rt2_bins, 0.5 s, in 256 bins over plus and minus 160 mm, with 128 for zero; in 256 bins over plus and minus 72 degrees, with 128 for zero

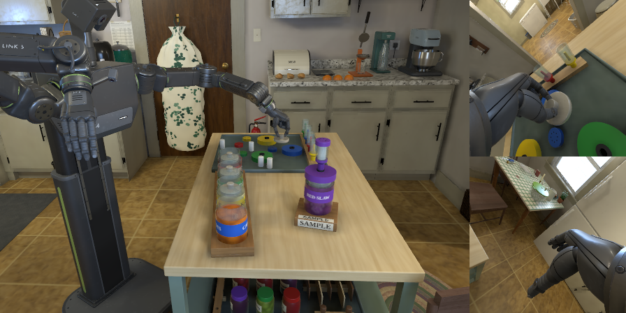R 478 -307 1185, 0 0 -100, 79 -62 0, 81, tips 13 -10 103, 18 89 104, 3 90 105, -11 90 102, -24 88 86. L 524 520 963, 0 1 -100, -79 -62 -1, 7, tips 13 -27 104, 14 -55 105, 5 -38 53, -9 -34 48, -18 -34 43. Base. Camera 1117 -711 1447, -51 76 -39, 84 55 -2

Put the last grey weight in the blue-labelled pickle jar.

0 128 128 128 128 128 128 0 128 128 128 128 128 128 128 128 128 128 128 128 128 128 128 150 41 152 128 128 113 255 128 128 128 128 128 128 128 128 128 128 127 127 128 127 127 128 128 128
